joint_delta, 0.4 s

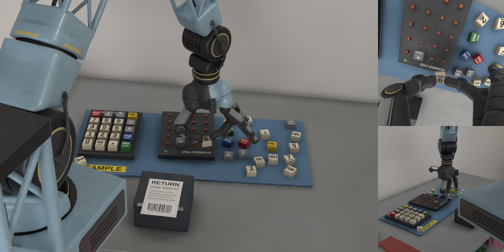R joints -2 43 -11 117 17 20 32, 638 -79 72, 3 -4 -100, 59 -80 5, 15, tips 0 -22 158, 30 111 167, 0 17 160, -30 111 167. Torso joints 582. Camera -520 -524 998, 75 32 -58, 41 -91 3

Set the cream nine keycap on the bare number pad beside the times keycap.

R385533450452553541657485t500507497i500492505m500489495r500492505
